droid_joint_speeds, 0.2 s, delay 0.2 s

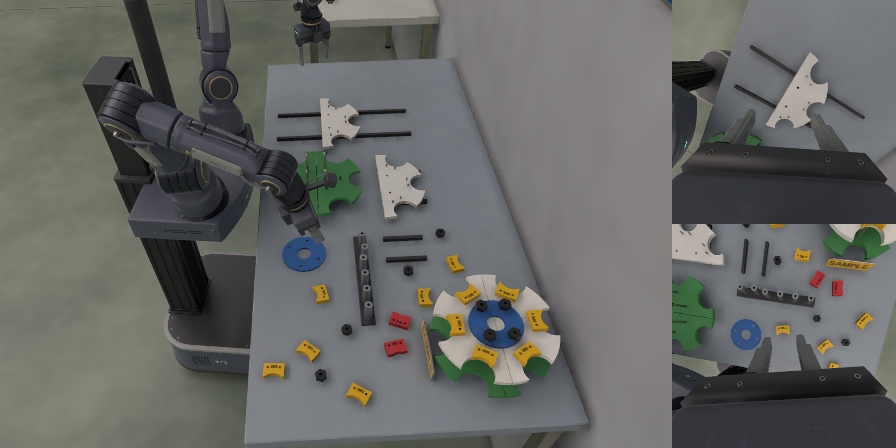R joints 81 8 64 99 -13 59 -38, 427 -378 1122, 29 16 -94, 37 -93 -5, 35. L joints 22 1 -6 105 -19 66 -79, 329 425 1092, 0 0 -100, 84 55 0, 81. Torso joints 574. Base. Camera 550 -1182 2036, -6 67 -74, 100 8 -1

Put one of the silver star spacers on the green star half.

[-0.79, 0.40, -0.60, -0.08, -0.13, -0.13, -0.05, 0.68, 0.00, 0.01, 0.00, 0.01, 0.00, -0.02, 0.00, 0.26, 0.005, 0.000, 0.000, 0.00]
